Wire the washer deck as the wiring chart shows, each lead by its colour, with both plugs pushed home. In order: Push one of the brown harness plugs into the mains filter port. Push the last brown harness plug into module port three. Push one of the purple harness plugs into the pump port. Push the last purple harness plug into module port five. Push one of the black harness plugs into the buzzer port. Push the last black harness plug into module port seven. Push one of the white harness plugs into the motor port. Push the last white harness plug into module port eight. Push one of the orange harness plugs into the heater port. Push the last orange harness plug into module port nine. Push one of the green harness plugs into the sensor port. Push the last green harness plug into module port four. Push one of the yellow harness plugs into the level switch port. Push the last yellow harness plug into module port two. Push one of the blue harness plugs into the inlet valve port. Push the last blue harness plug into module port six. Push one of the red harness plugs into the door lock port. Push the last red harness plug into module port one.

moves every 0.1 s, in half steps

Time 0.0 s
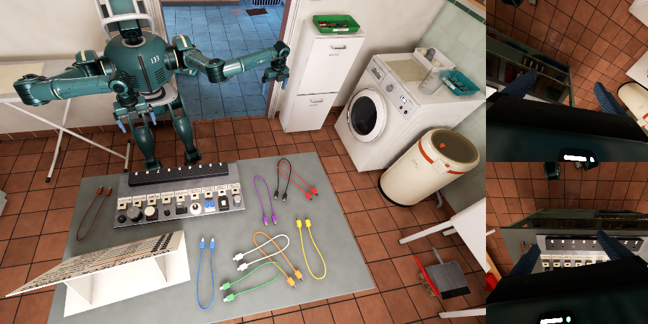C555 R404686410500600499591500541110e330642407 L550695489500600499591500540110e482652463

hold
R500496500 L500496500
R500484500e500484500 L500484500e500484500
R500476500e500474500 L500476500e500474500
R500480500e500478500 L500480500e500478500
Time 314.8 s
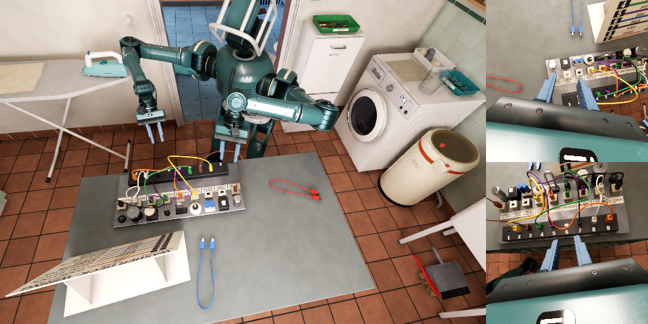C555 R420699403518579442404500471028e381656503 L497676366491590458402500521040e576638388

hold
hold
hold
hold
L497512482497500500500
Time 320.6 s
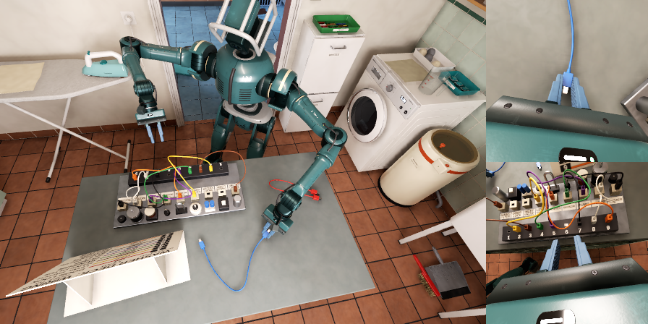C555 R420699403518579441404500471028e381656504 L539740320469591474428496569017e600672391

L578500522501522502500
L578498522502522503500
L578498522501520504500
L577498523500520503500
L575498522498520504500
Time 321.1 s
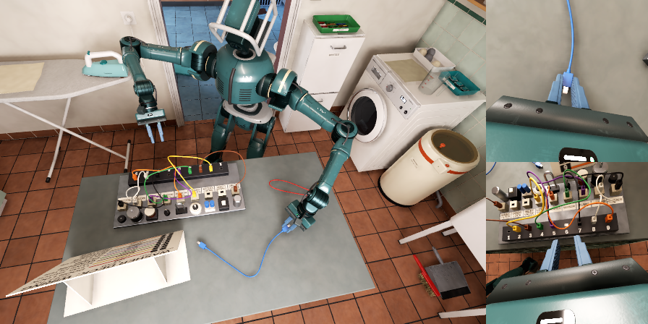C555 R420699403518579441404500471028e381656504 L560740326462590480443494582017e613673401

L578496522496518505500
L578498522495516506500
L577496523492516506500
L575496522492516506500
L575494522493516508500
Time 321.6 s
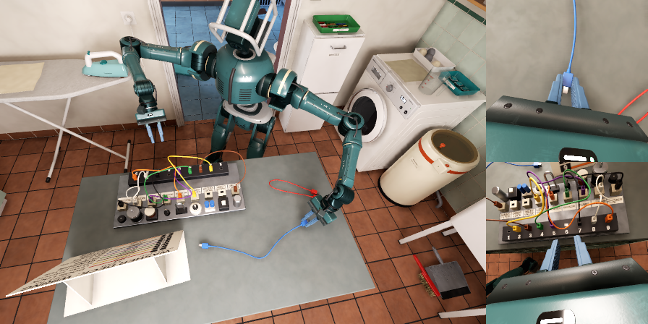C555 R420699403518579441404500471028e381656504 L581739331453586481457496590017e622672412

L575496522493514508500
L574498520490512507500
L565502517492512506500
L544508512495508506500
L522516506497504502500
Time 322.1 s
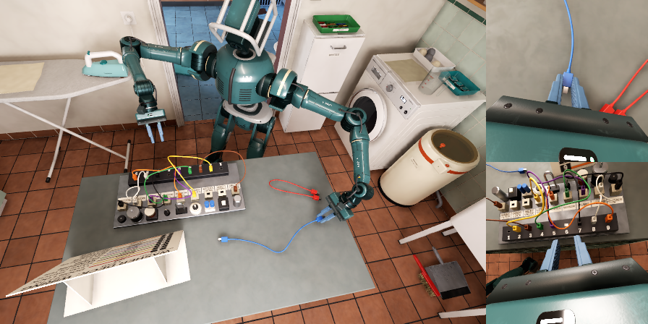C555 R420699403517579441404500471028e381656504 L596739336446582480465500594017e626671418

L510516503
L503514500
L500508500
hold
hold
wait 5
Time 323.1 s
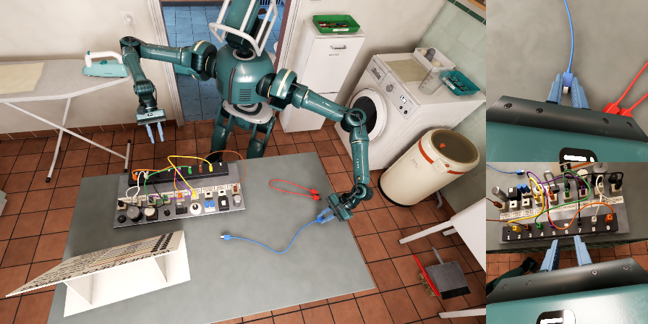C555 R420699403517579441404500471028e381656504 L597742336446582480466500594017e626671418

L500500500500502500515
hold
hold
hold
L502492499
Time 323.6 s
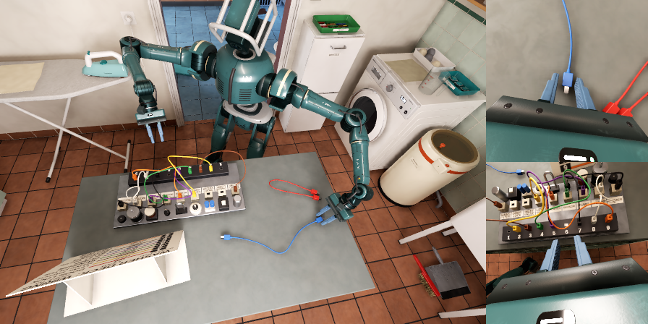C555 R420699403517579441404500471028e381656504 L597742336446582481467500594032e626671418

L504476502
L507456502
L511436505
L511434505501498502500
L508448504
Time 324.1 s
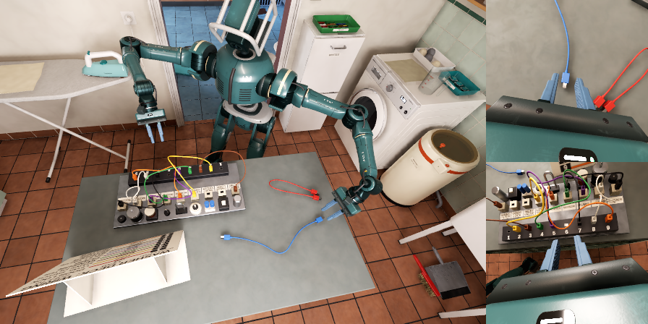C555 R420699403517579441404500471028e381656504 L599728337446582481466500594032e628669421

L506468501
hold
L500498500
hold
hold
B498502501
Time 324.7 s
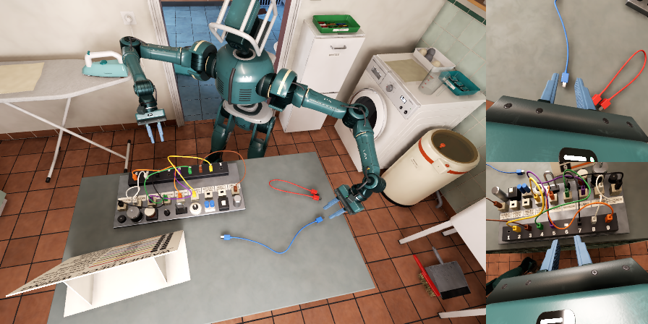C555 R420699403517579441404500471028e381656504 L600725337446582481466500594032e629669422

B494508506
B489516513
B484523518
B480528522
B478530524
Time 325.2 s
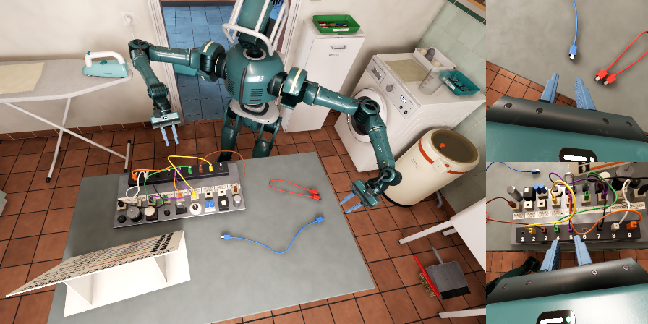C555 R436699400521579442406500466028e392656499 L619725343447582478461500592032e643669430

B479529523
B481526521
B485521516
B491513510
hold
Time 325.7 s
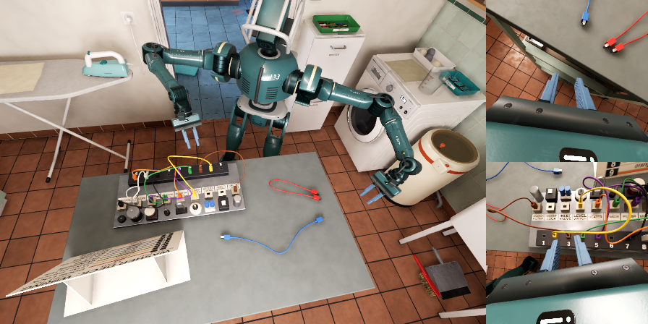C555 R459699397524579444408500460028e407656493 L645725354448582474455500589032e663669441

hold
hold
hold
hold
hold
hold
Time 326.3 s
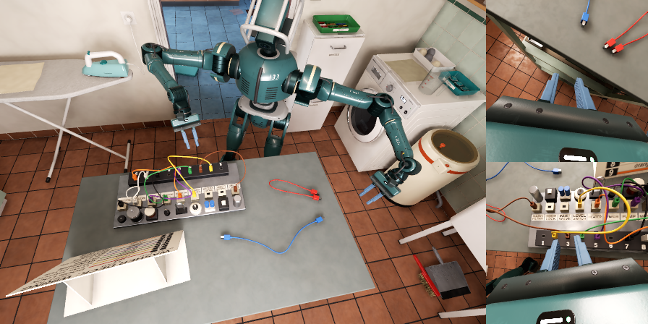C555 R458699397524579444408500460028e407656493 L644725353449582475455500589032e663669441

L481498491498500501508
L457496482500502503500
L426492470498504504500
L402488460496504505500
L389488457496504508500
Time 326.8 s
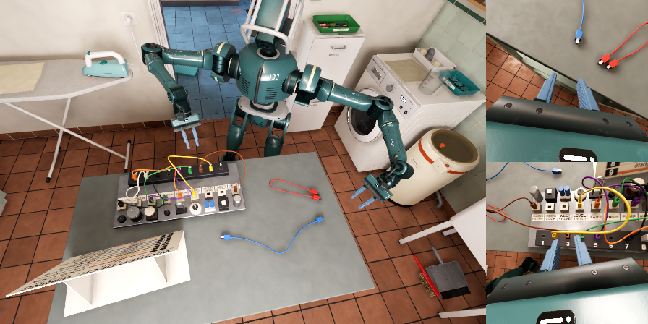C555 R458699397524579444408500460028e407656493 L630723348446580474457500590040e661670437

L388488458496504508500
L384490461496504508500
L383490462496504508500
L384494466496502508500
L382496470494500509500
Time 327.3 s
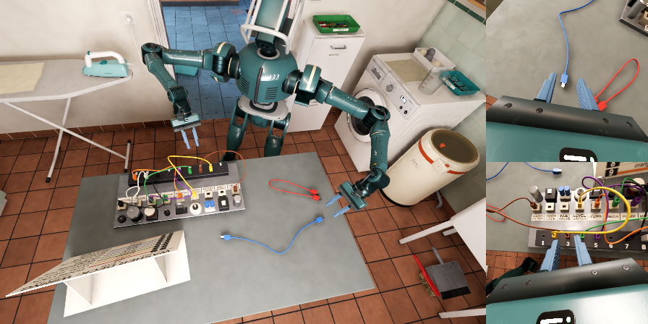C555 R458699397524579444408500460028e407656493 L598721337439575474460500592040e653673424

L381500476494498509500e468502456
L380504479496498508500e462504456
L381506480494496509500e460510455
L381512483495496511500e456514458
L382516485496496508500e449514453
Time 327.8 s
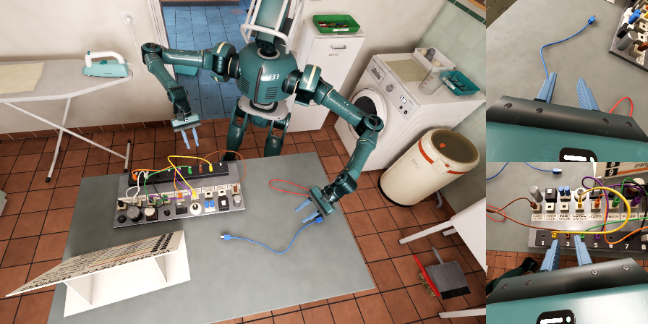C555 R458699397524579444408500460028e407656493 L566722332434569469458500591040e643675412

L382518485496496508500e444512454
L382520485494496509500e440510455
L384520483494496509500e434514457
L384522483496498508500
L385526482496498505500
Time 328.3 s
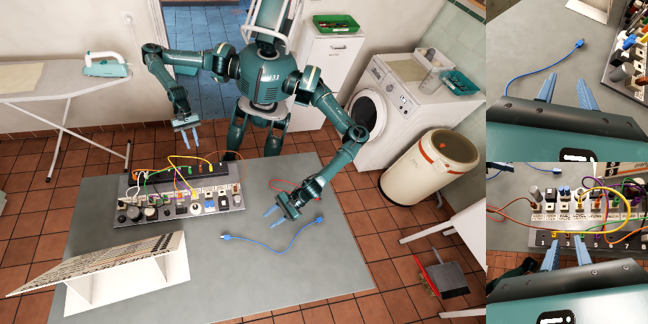C555 R458699397524579444408500460028e407656493 L534728328430562465455500589040e625679399

L387526481495496506500
L393524482495496506500
L418520486496498505500
L446514490
L474508495
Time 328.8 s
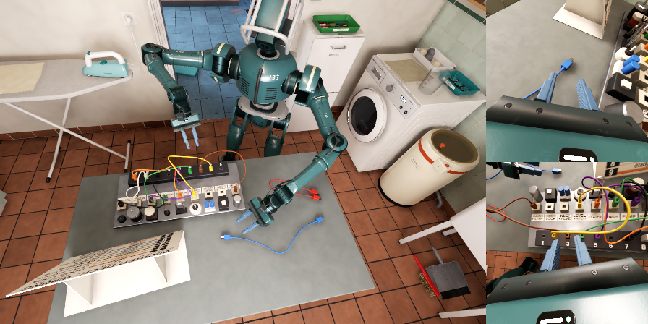C555 R458699397524579444408500460028e407656493 L509733324428558462454500589040e604684393

hold
L502500499
hold
L498502497500500500503
L483508487500502500500
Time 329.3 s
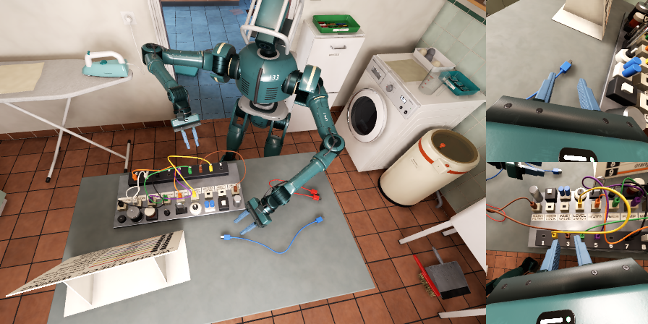C555 R458699397524579444408500460028e407656493 L507734323428558462454500589043e603684393

L469514478500506500500
L458518474500508500500
L458520474500506500497
L467518482500504500500
L479516488
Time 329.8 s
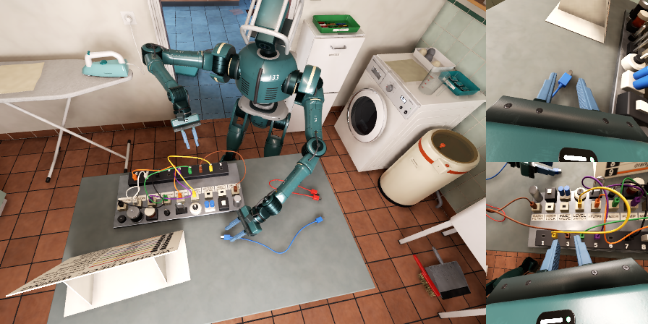C555 R458699397524579444408500460028e407656493 L498739318425558466459500591040e586691393

L489514491500502500500
L491516494
L492516496
L493516498
hold
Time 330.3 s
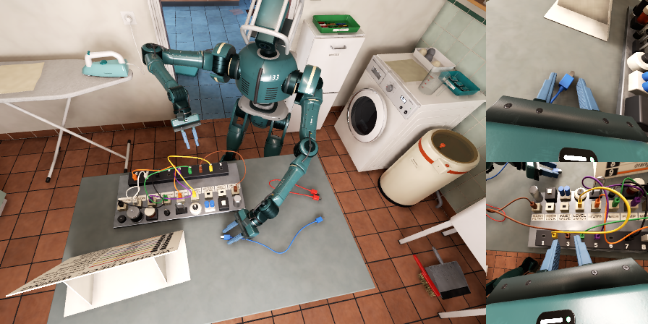C555 R458699397524579444408500460028e407656493 L496742316425557467460500591040e578694395

L499506498
hold
hold
L500504500
L498502501499500498460
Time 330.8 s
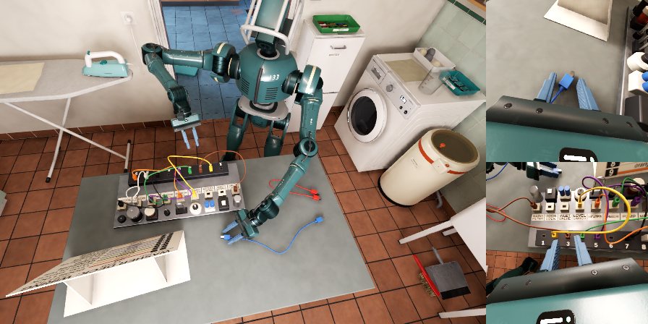C555 R458699397524579444408500460028e407656493 L496742316425557467460500591040e578694395

hold
L499502498
hold
hold
hold
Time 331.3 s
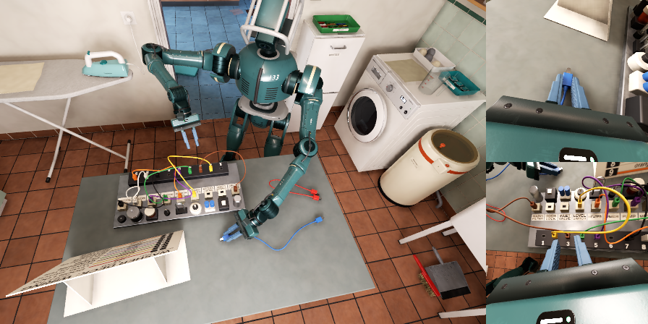C555 R458699397524579444408500460028e407656493 L495742316425558467460500592017e578694395

hold
hold
L500490500
R504500499 L500472500
R523496498503502500500 L508442497501496502500
R548492497503504500514 L520418497504494499500
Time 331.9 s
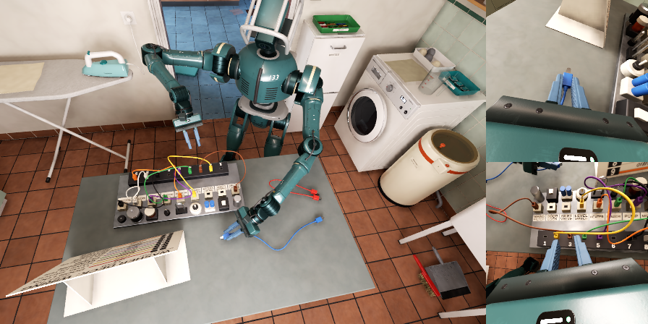C555 R461699397524580445408500461029e407656491 L497734316426558466458500591017e582690393

R584486493503506500500 L539400499506492495500
R615482490503508500500e537456416 L553390501508492491500
R631482489500510500500e552448405 L566388509509492486500
R634486486493510498500e562454405 L573392516510492480500
R631492486488508497500 L581396523509490476500
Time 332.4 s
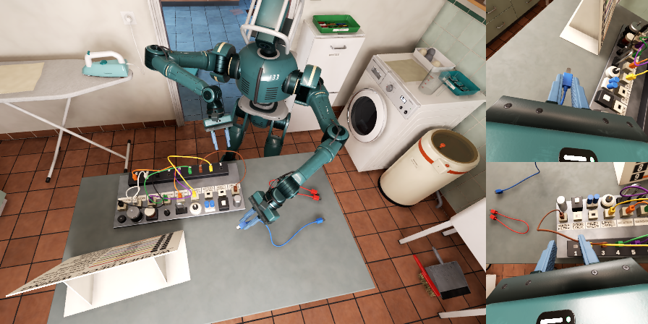C555 R493695394520578441405500468042e419645470 L513705318437569465451499587017e599669391

R630496484484508495500 L586396529509490476500
R629506483478508494500 L588400532508486477500
R629514483475506493500e594506409 L591400533509480479500e547424527
R627524484474506492500e602522413 L588398532511470485500
R623534485474506492500e611536418 L585396532508460491500
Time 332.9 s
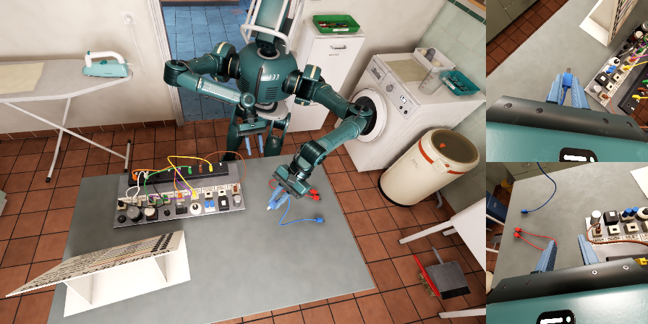C555 R528698389519563425403499474042e443645445 L537678326458582460434503575017e614649397

R614544486474506492500e612548430 L577398530506452498500
R601548488477506492500e604552446 L562402531504446502500
R567536493484504495500 L526418538502448503500
R535520497490502497500 L487434547500450503500
R509510496 L461448551501456502500
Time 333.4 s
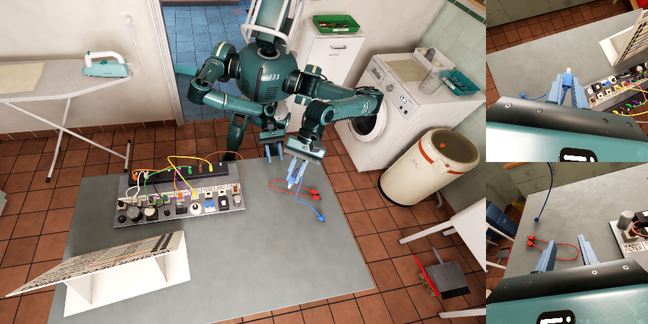C555 R548707387520550416403500478042e466655433 L545656337479582446407500537017e619635405

R502508496 L455458548500462500500
R500512493 L466472532500474500500
R501518492 L483482517500488500500
R501520492 L494488505501496502500
R503522490 L498492501
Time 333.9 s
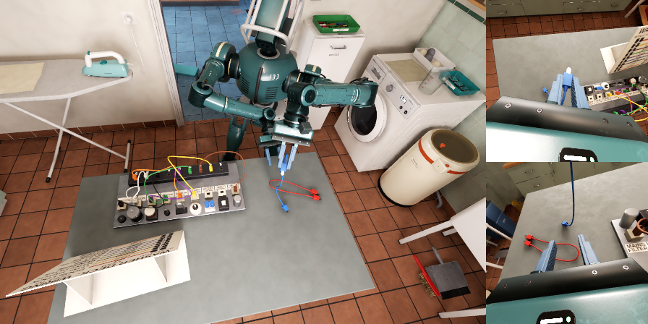C555 R548711385519550416403500478042e467658432 L539650343488582444402500521017e611627406

R502524489 L498492501
R502524489 L500492500
R503522490 L500492500
R503522490 L500492500
R503522490e506508498 L500492500
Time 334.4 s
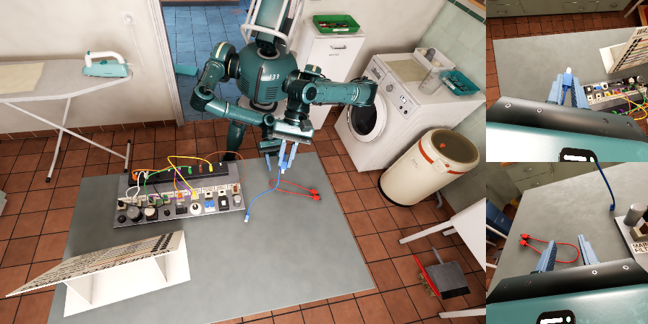C555 R549716382519550416403500478042e468663431 L539648343487582444402500522017e610627406

R502522489 L500492500
R502520489 L500492500
R501518492 L500490500
R502514493 L500488500
R502514493 L500486500
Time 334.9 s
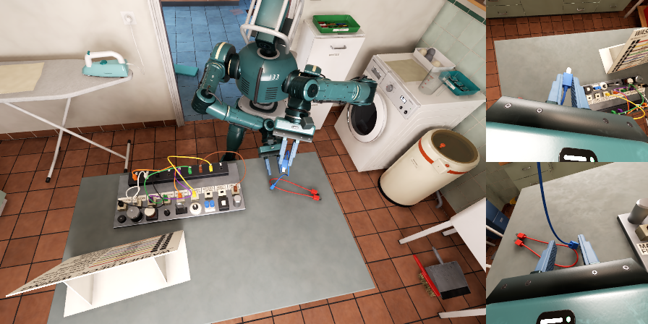C555 R549722379519550416403500478042e469666431 L539645343487582444402500522017e609626406

R501514494 L500484500
R501512494 L500486500
R502510496 L500490500
R500506497 L500494500
L500496500
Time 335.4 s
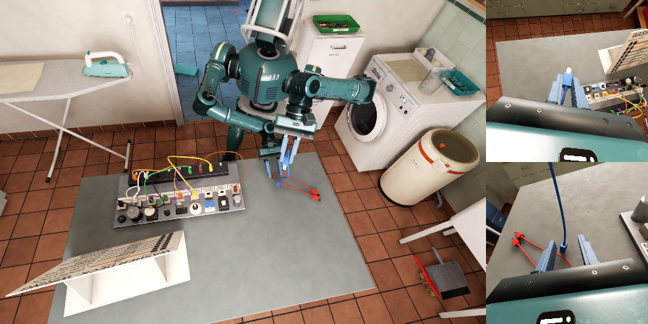C555 R549724378519550416403500478042e470668431 L539643343487582444402500522017e608625407

R499500498
hold
hold
hold
hold
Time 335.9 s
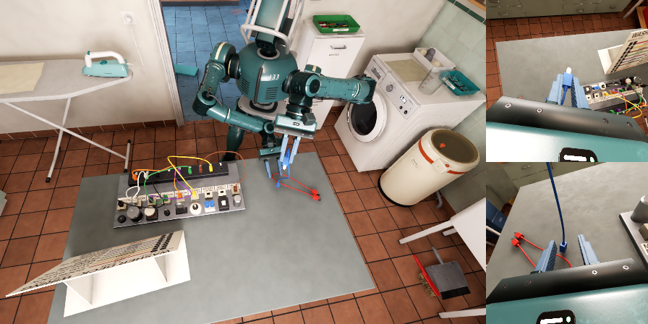C555 R549724378519550416403500478042e470668431 L539642343487582444402500522017e608625407

hold
L498502501
hold
hold
hold
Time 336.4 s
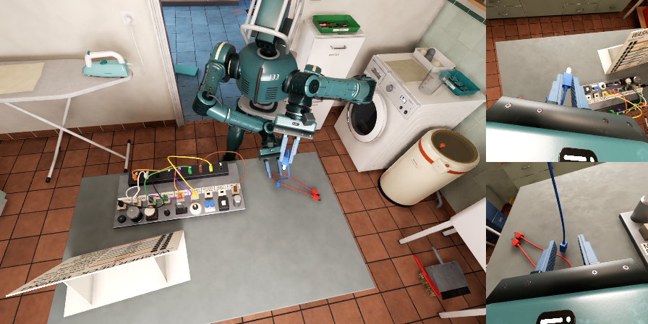C555 R549724378519550416403500478042e470668431 L539642343487582444402500522017e608625407

R508502511503500500500 L506500505
R518502524 L515500514
R525496544504504502500e532494496 L528498529
R521494556506510501500e535492497 L538498542
R510496557503510500500 L544500550e552500524
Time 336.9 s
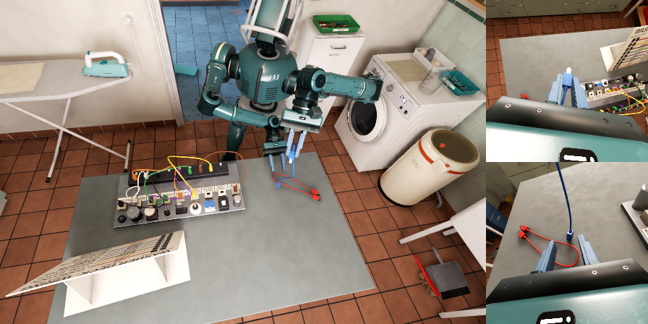C555 R554724388516553417402500482042e475667430 L546643350487582444402500522017e615626409

R495504548497506500500 L545502551
R492514530494498499500 L537500540
R495520516496492501500 L526500528
R498514507497494500500 L512500513
R500506503 L504500505
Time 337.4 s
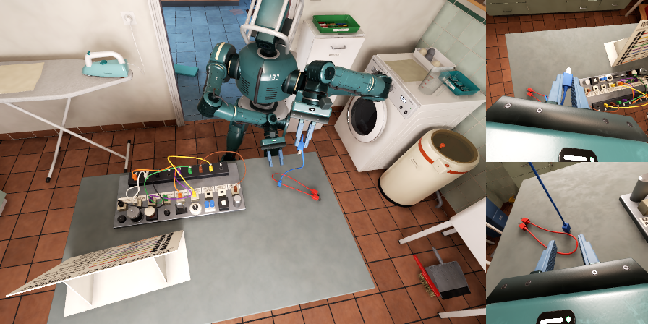C555 R553727394518550415402500480042e476669430 L553642358488582444402500522017e625627413

hold
hold
hold
hold
R505504486498504501500
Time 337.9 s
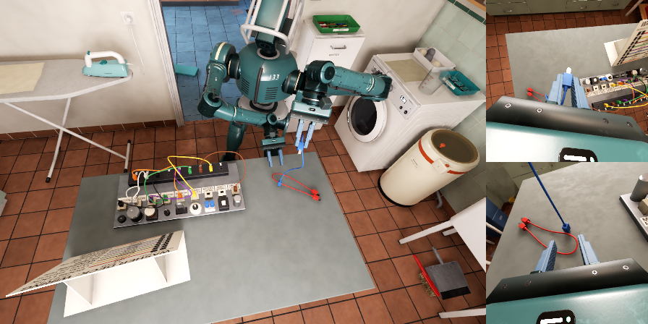C555 R553727394517550415402500480042e476669430 L553643358488582444402500522017e625627413

R512510472496512501500
R517518455491518502500
R519522444490520503500
R514522448492516503500
R508522457496508501500
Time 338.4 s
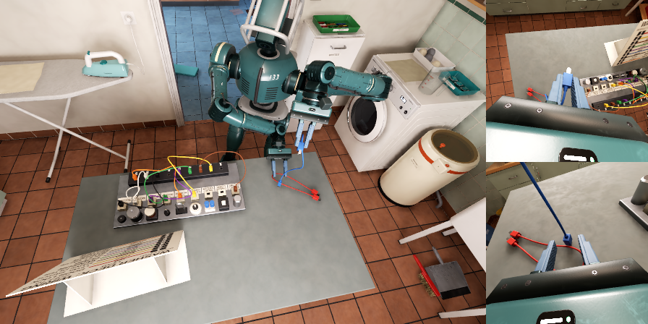C555 R557732381504544410400497495042e486675430 L553643358488582444402500522017e625627413

R504520462
R501518467
R501514477500500500500
R502510486
R501504492
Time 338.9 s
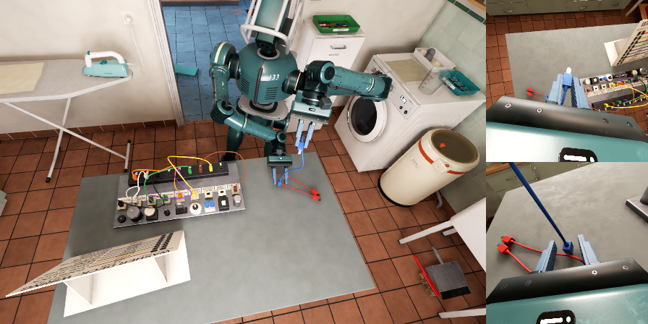C555 R557736375503544410400497495042e488679431 L553643358488582444402500522017e625627413

hold
hold
hold
R500500500500500500460
R500500500500500500460
R500500500500500500463
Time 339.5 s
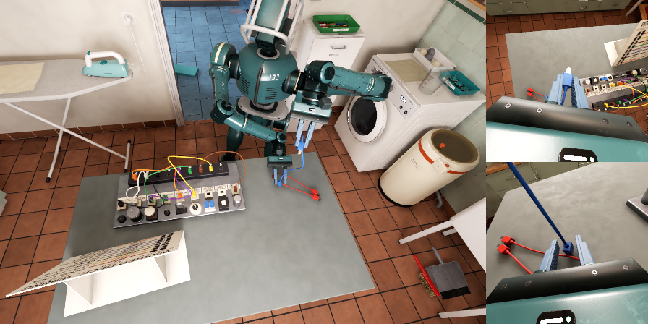C555 R557736374503544410400497495028e488679431 L553643358488582444402500522017e625627413

hold
hold
hold
hold
hold
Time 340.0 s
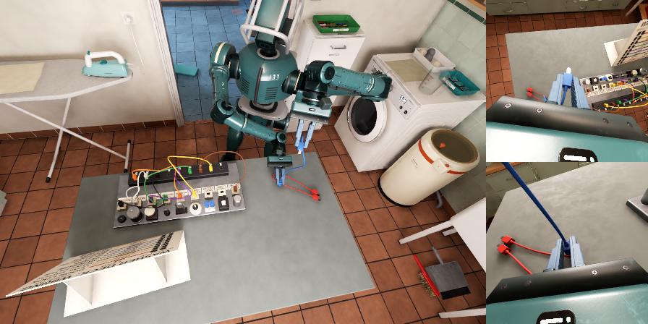C555 R557736374503544410400498495013e488679431 L553643358488582444402500522017e625627413

hold
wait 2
R500484500 L500484500500502500500
R500464500 L498464501497506500500
R500438500e492458496 L496440501494510502500
R500420500e489444495 L494424502492512503500
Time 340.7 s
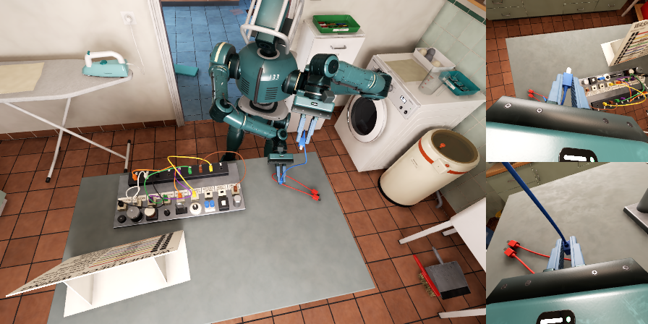C555 R557728374504544410400498495013e487674430 L552635358485581443403500526017e624625414

R499410498 L494414502492514503500
R499408498 L496412501491516502500
R499406498 L496410501491516502500
R500408500 L494412502492514503500
R500408500 L493412500491514504500
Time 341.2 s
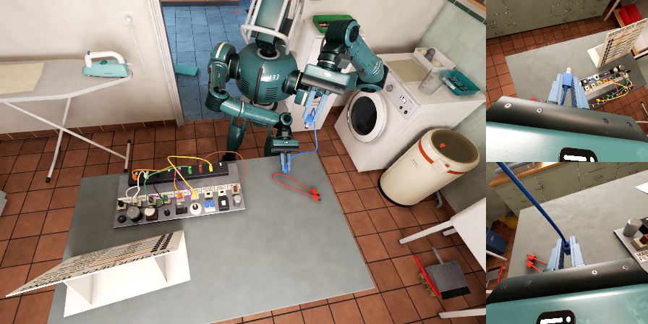C555 R557704375503544410400498495013e483660430 L551612358475576440408500539017e617618417

R494412499 L492416503492512503500e467466516
R474426505500498500500 L486436508499498506500
R448444513502496499500 L475464513510482510500
R415464520503494498500e400472519 L463496520519464516500
R393480524505492496500e378480530 L451518528526452518500
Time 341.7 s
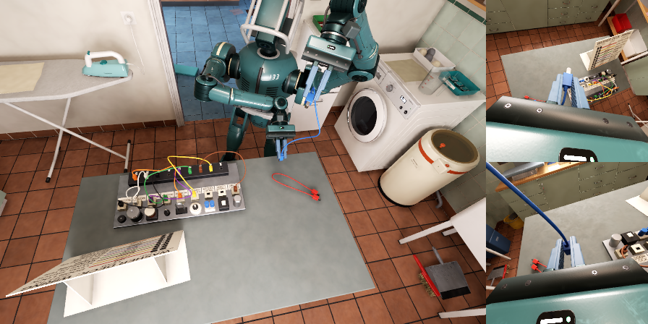C555 R549686377506545411400498493013e469650433 L547598361472576441407493535017e606610420

R382484522506492495500e365492542 L447526539530448520500
R380484516507494492500e367498555 L444528546530450520500
R379484507505494489500e370504570 L443528551528454522500
R379480497505496486500 L440528557529458523500
R380478489505498486500 L436528564529462523500
